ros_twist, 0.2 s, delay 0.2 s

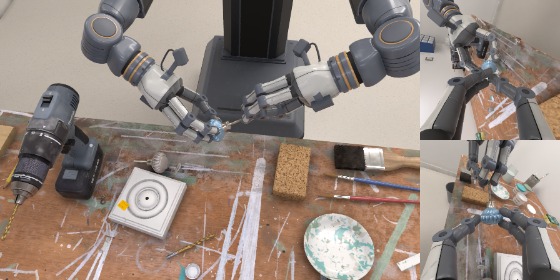R 726 -34 127, 34 82 -46, 87 -9 48, 30, tips 0 -24 145, 12 24 146, -12 22 146. L 711 35 159, 20 -84 -50, -30 43 -85, 0, tips 0 8 145, 12 -3 145, -12 -9 147. Camera 1081 48 660, -52 -13 -85, -15 99 -6

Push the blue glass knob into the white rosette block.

right_twist: {linear: {x: 0.000, y: 0.000, z: 0.000}, angular: {x: 0.00, y: 0.00, z: 0.00}}
right_gripper: {position: 0.015}
right_thumb: {thumb_x: 0.000, thumb_y: 0.000, thumb_z: 0.000}
right_index: {index_x: 0.000, index_y: 0.000, index_z: 0.000}
right_middle: {middle_x: 0.000, middle_y: 0.000, middle_z: 0.000}
left_twist: {linear: {x: 0.012, y: 0.001, z: 0.005}, angular: {x: -0.42, y: 1.79, z: 1.06}}
left_gripper: {position: 0.000}
left_thumb: {thumb_x: 0.000, thumb_y: 0.000, thumb_z: 0.000}
left_index: {index_x: 0.000, index_y: 0.000, index_z: 0.000}
left_middle: {middle_x: 0.000, middle_y: 0.000, middle_z: 0.000}
